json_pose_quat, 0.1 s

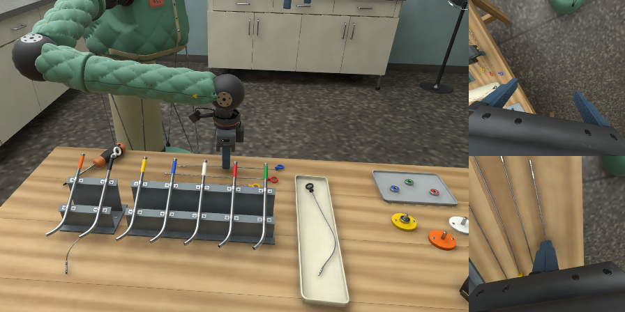R 856 -446 20, 0 0 -100, -60 80 0, 0. L 814 -66 384, 0 0 -100, 0 100 0, 110. Camera 1365 -1078 568, -51 67 -54, 79 62 2
{"right": {"position": [0.856, -0.446, 0.020], "rotation": [0.000, -0.318, 0.948, 0.002], "gripper": 0.000}, "left": {"position": [0.814, -0.066, 0.384], "rotation": [0.001, 0.000, -1.000, -0.001], "gripper": 0.110}}

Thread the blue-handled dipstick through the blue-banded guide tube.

{"right": {"position": [0.859, -0.443, 0.039], "rotation": [0.002, -0.320, 0.947, 0.002]}, "left": {"position": [0.813, -0.066, 0.384], "rotation": [0.000, 0.000, -1.000, -0.001]}}
